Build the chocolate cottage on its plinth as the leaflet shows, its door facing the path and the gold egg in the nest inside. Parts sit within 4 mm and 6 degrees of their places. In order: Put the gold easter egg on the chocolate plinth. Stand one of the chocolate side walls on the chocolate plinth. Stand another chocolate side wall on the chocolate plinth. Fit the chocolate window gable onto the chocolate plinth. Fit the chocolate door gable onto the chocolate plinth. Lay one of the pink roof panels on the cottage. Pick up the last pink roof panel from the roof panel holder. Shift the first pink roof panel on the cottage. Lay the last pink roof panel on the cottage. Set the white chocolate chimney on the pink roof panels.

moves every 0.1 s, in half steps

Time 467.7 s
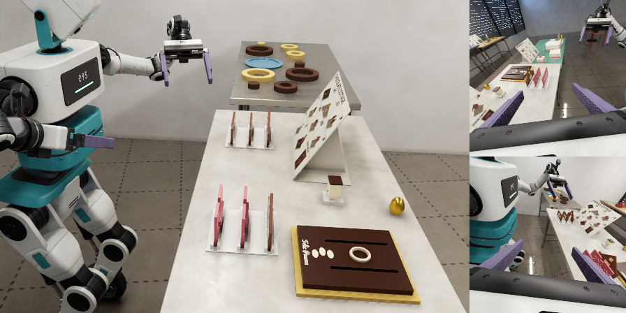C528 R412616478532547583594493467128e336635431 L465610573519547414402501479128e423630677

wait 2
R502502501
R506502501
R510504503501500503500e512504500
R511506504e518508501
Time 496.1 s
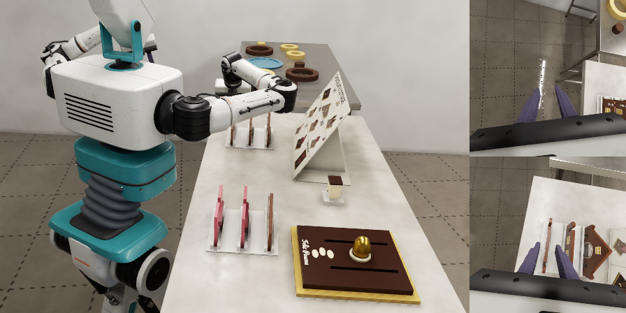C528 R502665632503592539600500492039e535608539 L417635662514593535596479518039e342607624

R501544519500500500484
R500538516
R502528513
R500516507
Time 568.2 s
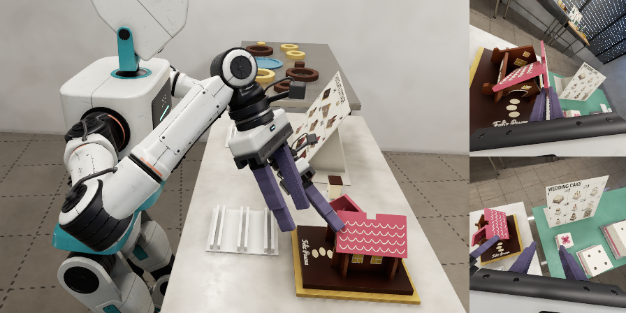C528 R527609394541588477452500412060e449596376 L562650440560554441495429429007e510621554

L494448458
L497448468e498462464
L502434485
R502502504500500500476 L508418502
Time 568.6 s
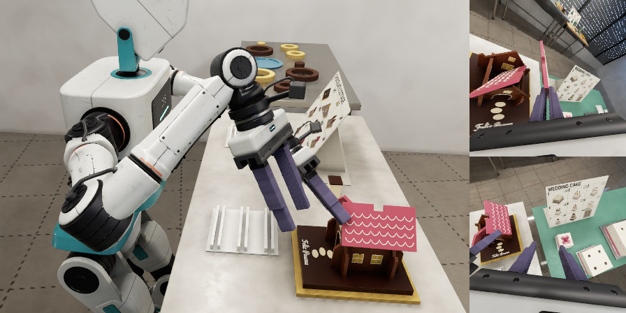C528 R526609394541588477452500412060e449596376 L562638433560554441495430429007e509612546

R512506523 L515416527
R524512546503502499500e528488511 L525426553
R538516570508504502500e538478517 L531442575
R545516586512506502500e550472526 L533458588
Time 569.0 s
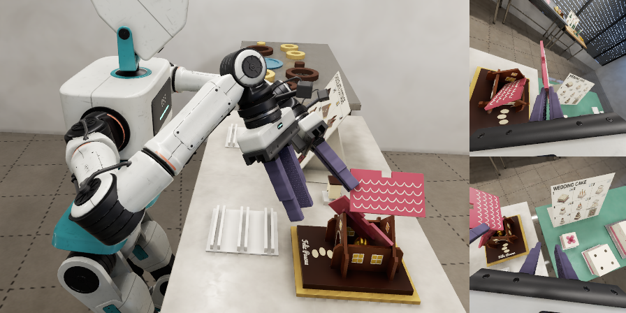C528 R531612403541589479451502413036e455593378 L567622444560554441494429429007e512605555

R549514595518508501500e554472531 L531472594
R548512597522510501500e555478534 L532482597
R547514599524510502500e559488538 L532490597
R549516600526512503500e562492545 L534496598
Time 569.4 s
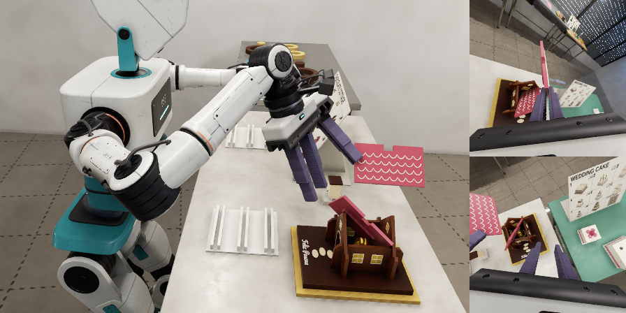C528 R541614421538592488445512417036e467588386 L573618462560554441494429430007e513605573

R549516600528512504500 L534502598
R548518597528514507500 L532508597
R549526595528514507500 L531514591
R549534592528514507500 L528518583
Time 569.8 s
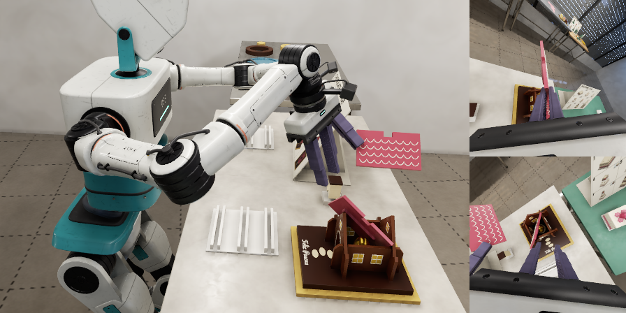C528 R551618443533594504436525428036e480589397 L580619483560554441494429430007e510609590

R546546577524512507500 L523516564
R541556561518508505500 L515514543
R529554535509504501500 L507508520
R517540514
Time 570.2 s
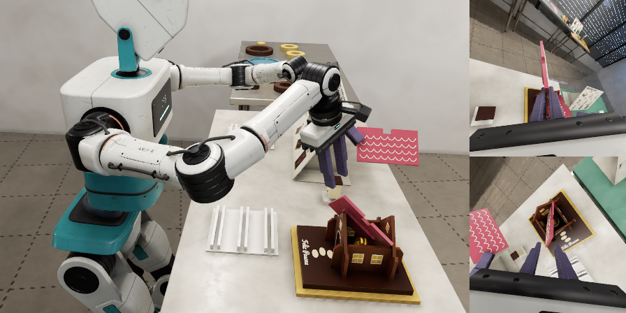C528 R561631459529594516429532437036e487594404 L584623496560554441494429430007e508611597

R507522504501500498500
hold
hold
hold
hold
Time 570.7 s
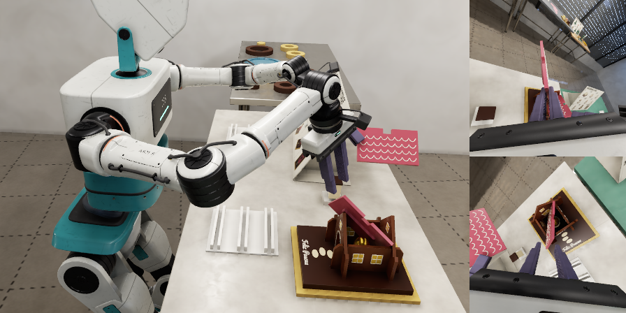C528 R562633460529594516429533438036e487595404 L584623496560554441494429429007e508611597

hold
R499510497507500495500
R499520495514500492500
R501526491516502493500
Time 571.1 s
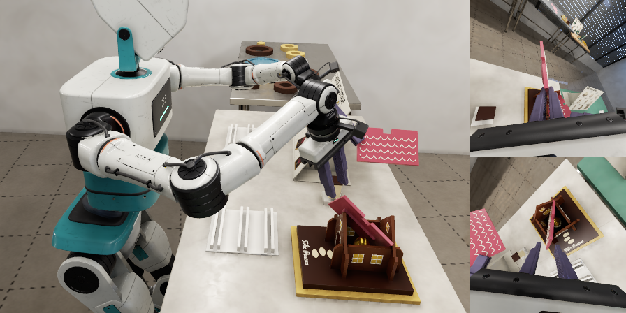C528 R562636459533592522430539440036e485598401 L584623496560554441494429429007e508611597

R504526498513502494500
R507530504
R509532508501498498488
R512530507
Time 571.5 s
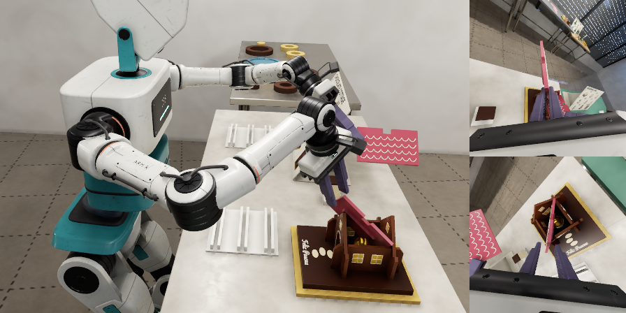C528 R564643460535590526431544442036e483603398 L584623496560554441494429429007e508611597

R509524508500500500500
R504514505
hold
hold
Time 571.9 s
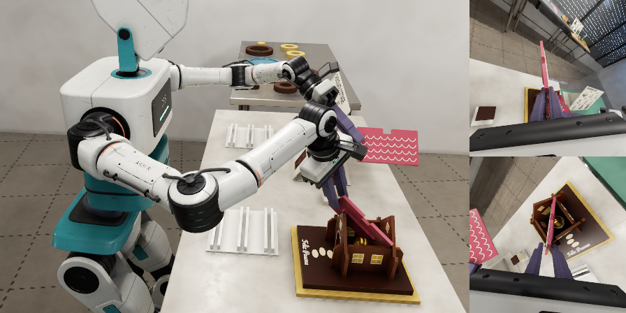C528 R565645460535590526431544442024e484605399 L584623496560554441494429429007e508611597

R500498500500500500476
hold
hold
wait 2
R497490501
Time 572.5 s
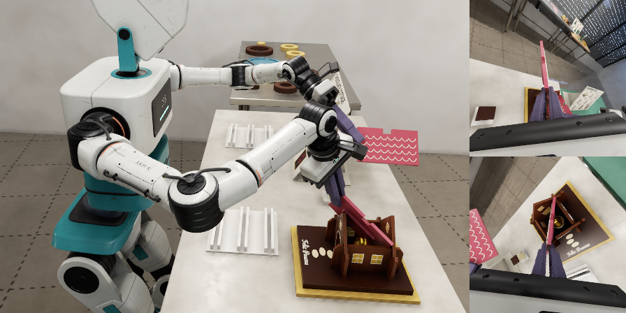C528 R565645460535590526431543442007e484604399 L584623496560554441494429429007e508611597

R496480502
R495474504
R493472505
R490466506
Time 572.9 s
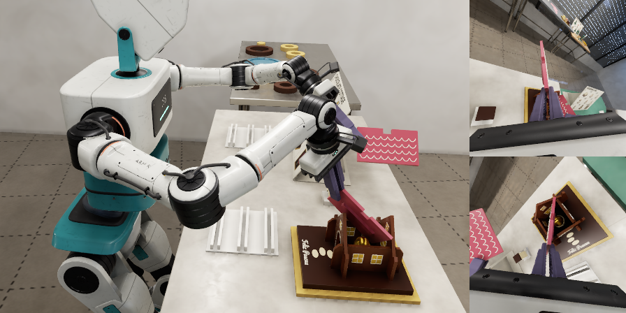C528 R564641461535590526431543442007e484602399 L584623496560554441494429429007e508611597

R490464506
R491462504
R493466505
R495478504
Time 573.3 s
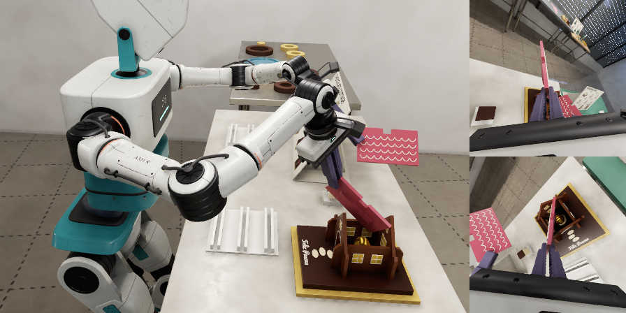C528 R562633462535590526431543442007e484599400 L584623496560554441494429429007e508611597

hold
hold
hold
R498498499
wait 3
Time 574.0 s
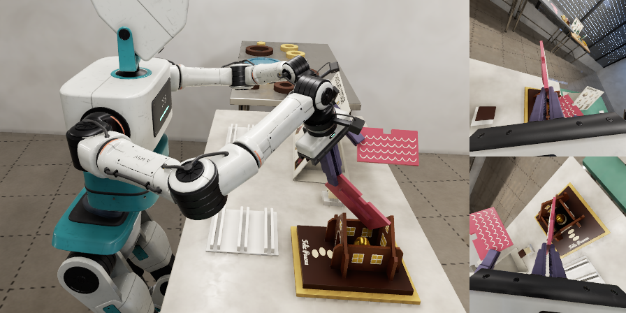C528 R562632463535590526431543442007e484599400 L584623496560554441494429429007e508611597

R500478500499500497500
R501460503500498496500
R502464508501492489500
R504482514504486481500
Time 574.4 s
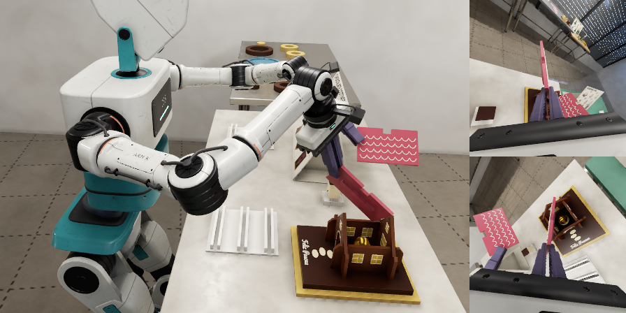C528 R562627463536589527433545441007e484597400 L584623496560554441494429429007e508611597

R505500515505482475500
R505510515504482472500
R504520516503482470500
R504526516503482470500
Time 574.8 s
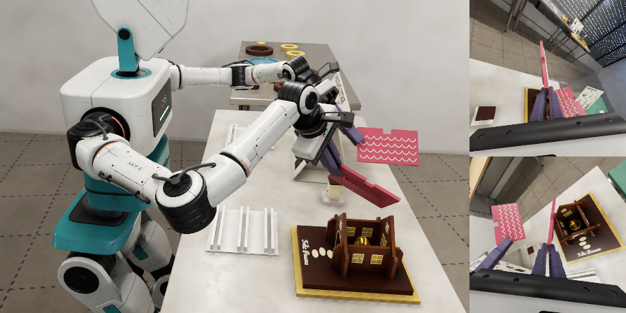C528 R563627466549580535451558435007e479603394 L584623496560554441494429429007e508611597

R504532514503482470500
R505538512501482470500e462532469
R504544509499484469500
R502548504499486469500
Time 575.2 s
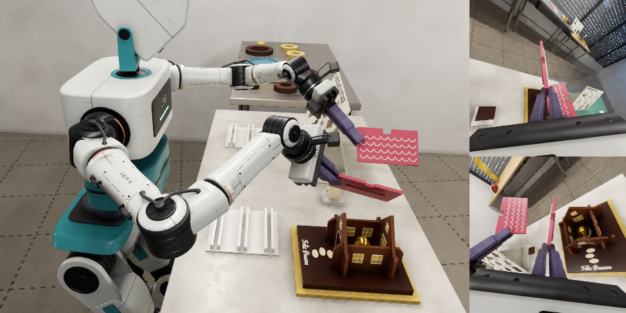C528 R564635469560567543475568431007e471611388 L584623496560554441494429429007e508611597

R500554496500488472500
R499558486500490477500
R498548480499494486500
R499532478
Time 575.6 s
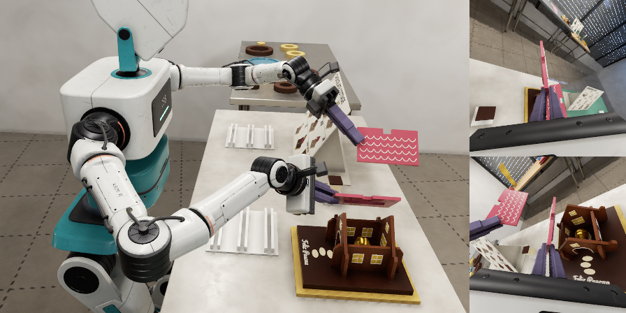C528 R564648468568555548494570429007e463618383 L584623496560554441494429429007e508611597

R499516486501500498500
hold
hold
hold
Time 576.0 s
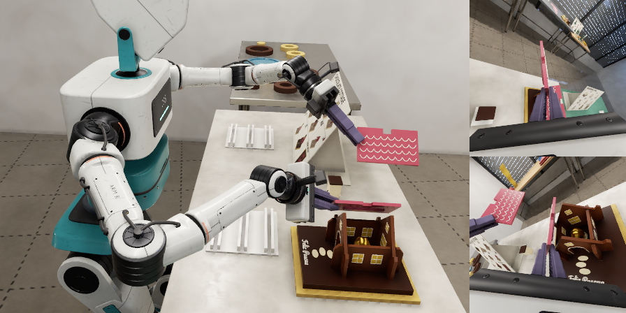C528 R564651465569554549495571429007e461619382 L584623496560554441494429429007e508611597

hold
hold
R500500496
R498504492498498499500
R497508489
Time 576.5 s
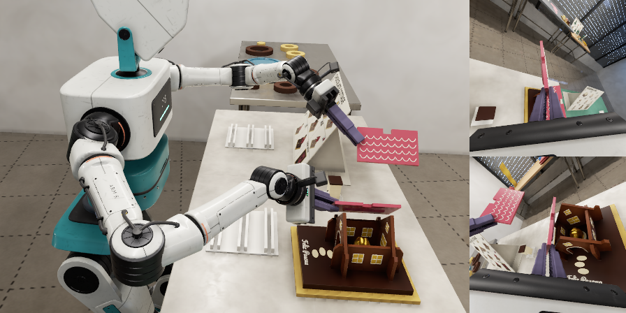C528 R564651464568554549496570429007e461619382 L584623496560554441494429429007e508611597

R500510488
R500510488
R499510490
R498510492501500498500
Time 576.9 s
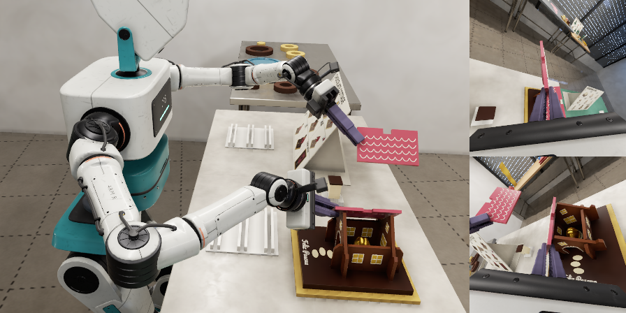C528 R564654462568554549496570429007e459619381 L584623496560554441494429429007e508611597

R499508495
hold
R500500500
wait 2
R500500500500500500515
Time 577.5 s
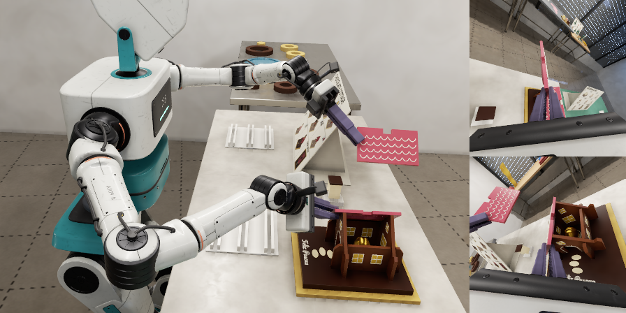C528 R564655461568554549496570429007e459619381 L584623496560554441494429429007e508611597

hold
hold
hold
hold
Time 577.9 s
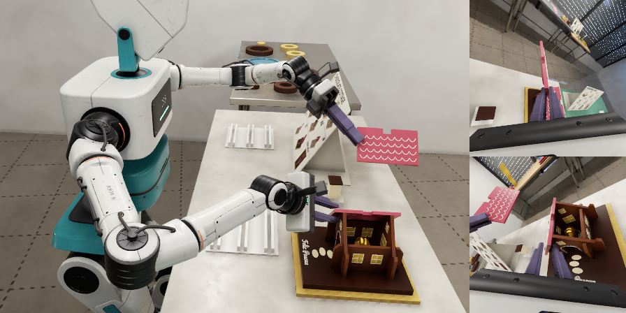C528 R564655461568554549496570429022e459619381 L584623496560554441494429429007e508611597

hold
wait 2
R484488488 L491502479
R466474476500500500537 L485506454e509492475
R451460465 L473508430e515496453
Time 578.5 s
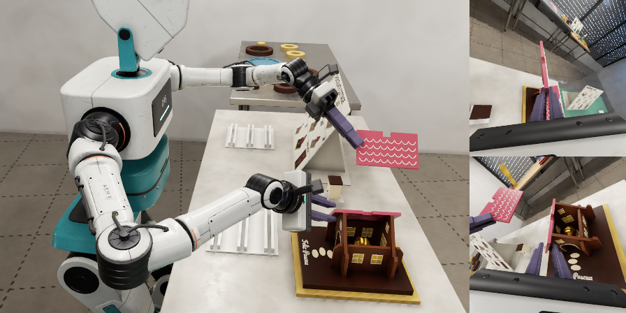C528 R560652459568554549496570429022e455618379 L582624491560554441494429429007e509611594

R443452458499500502500 L472510417e516504440
R441448446492504507500 L469512409e515502433
R443450435482508511500 L468514408e513500429
R454452432476510514500 L468514408e508502429
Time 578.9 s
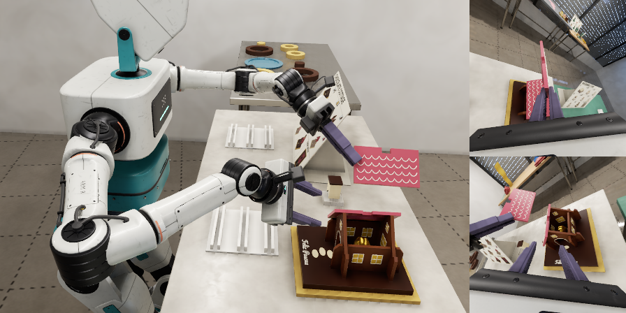C528 R548641447568559543491565425059e442610374 L576626472560554441495430429007e512611580

R463458433472512516500 L468514408
R470462432471514518500 L470520407
R472464433471514518500 L469522409498500499500
R473464434471514518500 L468526410
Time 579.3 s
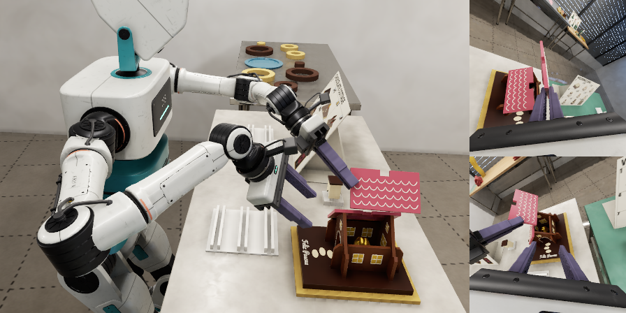C528 R541633434564572525478549416059e441605373 L570630454560554441495429429007e512612562

R476462433471514518500 L468534415
R476462429470514520500 L471544430
R475458426470514520500 L476550449
R473454422470514520500 L485556482e494526487
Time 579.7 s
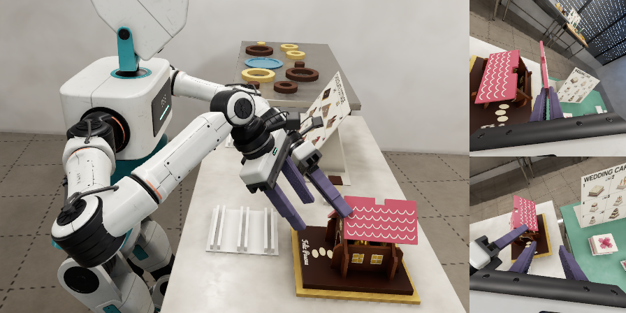C528 R535624417554584500462524410059e447601375 L563640436560554441495429430007e509616549

R472450417471514518500e525470509 L494556510e500528516
R471448419475512516500e512470507 L499546525e503526527
R470448423480510511500 L501532526
R475460439488506509500 L501516514
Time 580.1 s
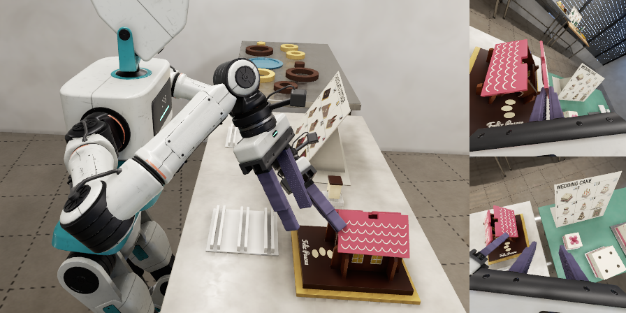C528 R529613400543588480453503412059e449596376 L562650439560554441494429430007e509622553

R483472461 L501504505
R493486480497502501500
hold
hold
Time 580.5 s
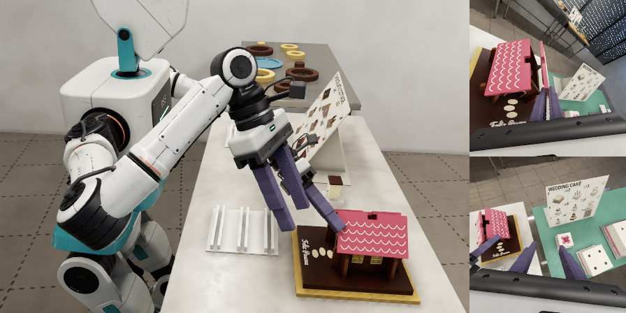C528 R526609394541588478452500412059e448595376 L562651440560554441494429430007e509622554

R500500500
hold
hold
L501500505499498497500
L503502511500496496500
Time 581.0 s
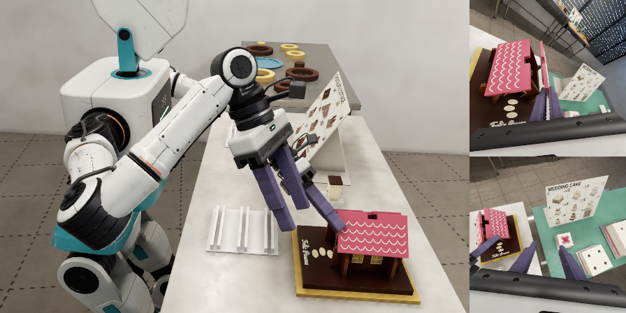C528 R526609394541588477452500412059e448595376 L563651441561553441494429430007e509622554

L501508514
L501512514
L501514514
L502512513
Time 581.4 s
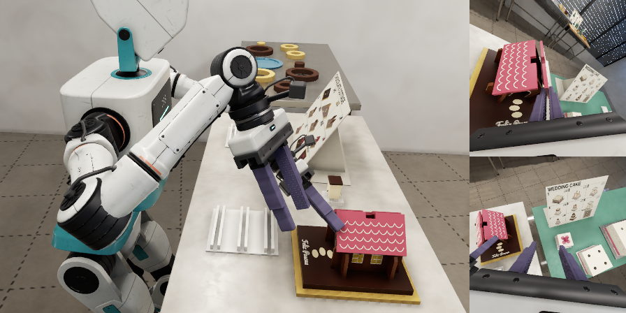C528 R526609394541588477452500412059e448595376 L563653444562553442495429430007e509624556

L502512508
L501510505
hold
hold
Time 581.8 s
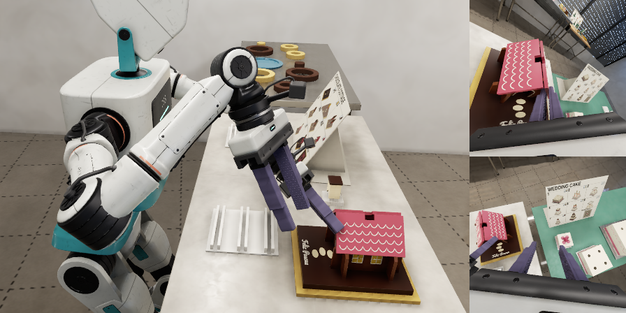C528 R526609394541588477452500412059e448595376 L563655445562553442495429430007e509625558

hold
L500500500500500500516
hold
hold
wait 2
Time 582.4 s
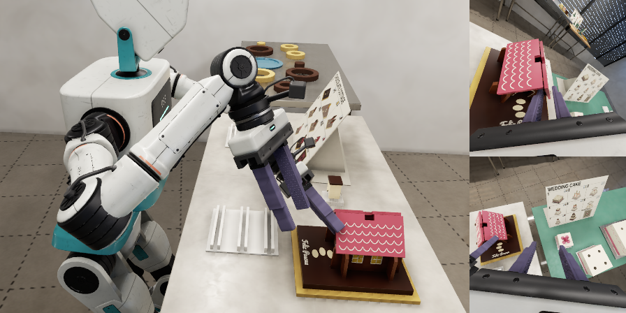C528 R526609394541588477452500412059e448595376 L563655445562553442495429430024e509625558

hold
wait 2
L485488514
L470474529
L457462542
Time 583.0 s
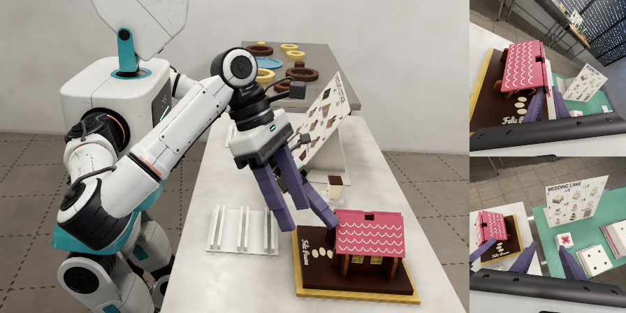C528 R526609394541588477452500412059e448595376 L560652448562553442494429430023e510625561

L453458554502500501540e508482551
L464462571510500503540e509466556
L482470589520500505540e509452556
L499482598529500505540e507450557
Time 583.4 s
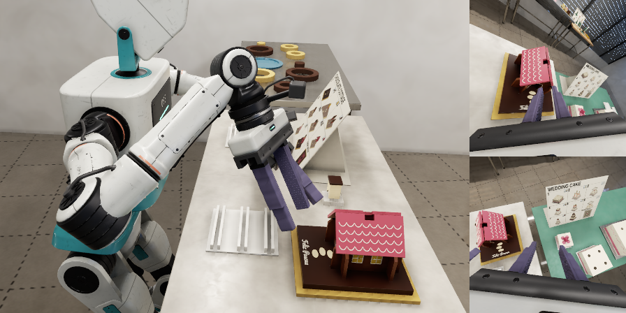C528 R526609394541588477452500412059e448595376 L552644463561558446495434425031e512619573

L512490604533502507540e502452557
L521496604535502511525e499454550
L527500601535504511500e497456542
L531506599535504511500e495462536
